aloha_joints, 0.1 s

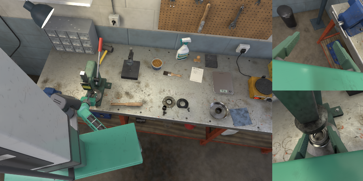R joints -35 3 17 84 108 83 34, 581 -39 82, 79 -30 -53, -36 -93 0, 54. L joints 10 -46 27 129 2 -78 -133, 376 381 115, 61 43 -67, 57 -82 0, 104. Torso joints 376. Base. Camera -191 -256 1553, 44 -9 -90, -22 -97 -2
[0.183, -0.806, 0.475, 2.256, 0.041, -1.362, -2.319, 1.00, -0.605, 0.051, 0.299, 1.463, 1.888, 1.452, 0.602, 0.52, 0.376, 0.000, 0.000, 0.000]

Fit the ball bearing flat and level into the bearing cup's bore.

[0.183, -0.806, 0.476, 2.256, 0.041, -1.363, -2.319, 1.00, -0.597, 0.058, 0.296, 1.454, 1.894, 1.440, 0.604, 0.42, 0.376, 0.000, 0.000, 0.000]
